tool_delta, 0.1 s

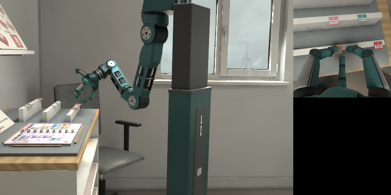R -359 245 1889, -59 81 8, 45 25 86, 25, tips 0 -21 152, 18 10 153, -18 10 153. Base. Camera 1205, 0 12 99, 100 -2 0

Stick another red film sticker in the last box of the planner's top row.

R528544505504511501501t500500500i500500500m500500500 B500500500
